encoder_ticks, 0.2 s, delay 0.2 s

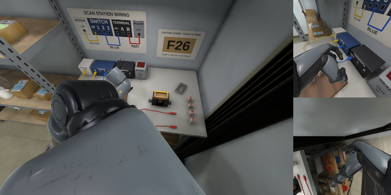R joints -60 32 -11 138 54 -45 83, 226 -169 19, 23 94 -26, 33 -32 -89, 96, tips 17 -13 122, 29 106 123, 6 107 125, -18 107 121. L joints -40 12 25 128 -13 -74 124, 236 607 120, 56 29 -78, 59 -80 13, 15, tips 17 -25 108, 26 -68 109, 6 -44 75, -13 -40 67. Torso joints 771. Base. Head 56 56. Camera 90 59 654, 31 47 -83, 83 -56 0
1368,2414,1925,3617,2662,1533,2988,96,17,-13,122,29,106,123,6,107,125,-18,107,121,1588,2180,2328,3509,1900,1208,3459,15,17,-25,108,26,-68,109,6,-44,75,-13,-40,67,771,0,0,2048,2686,2682

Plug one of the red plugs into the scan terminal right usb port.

1370,2413,1924,3614,2662,1534,2986,96,17,-13,122,29,106,124,6,107,125,-18,107,121,1616,2200,2206,3569,1854,1154,3419,15,17,-25,108,26,-68,109,6,-44,75,-13,-40,67,773,0,0,2048,2686,2681
